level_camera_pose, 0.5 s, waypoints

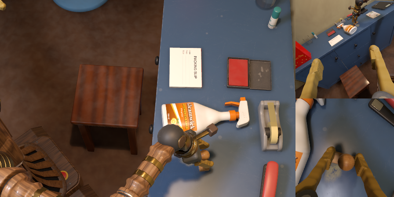R 144 1344 468, 50 86 8, 17 0 -99, 42. L -404 1086 874, 83 40 -39, -46 9 -89, 100. Camera 2201, -2 90 44, 100 2 0
R536836367550586508517500401042 L399771468583540461454509411100

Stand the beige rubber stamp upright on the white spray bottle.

R536834367550586508517500401000 L399771469583540461454509411100
